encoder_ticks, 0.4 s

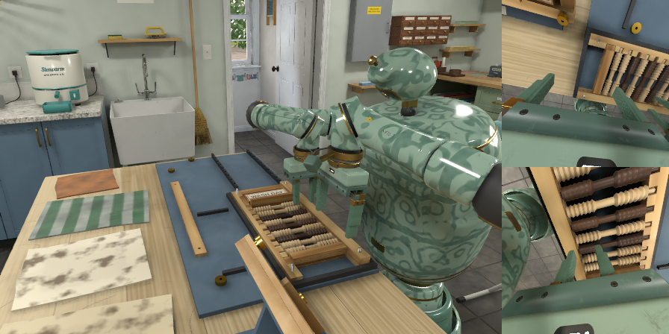R joints 111 27 -83 127 -118 119 -29, 366 -77 961, 0 -3 -100, 100 0 0, 36. L joints 127 44 -87 122 150 -119 120, 418 163 1038, 8 0 -100, 0 -100 0, 110. Torso joints 222. Base. Camera 803 748 1420, -30 -88 -37, -94 33 -1
3307,2357,1109,3490,704,3398,1713,36,3488,2550,1061,3438,3758,698,3408,110,222,0,0,2048

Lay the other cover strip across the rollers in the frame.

3328,2445,1053,3332,686,3378,1473,50,3498,2560,1076,3486,3690,713,3433,110,222,0,0,2048
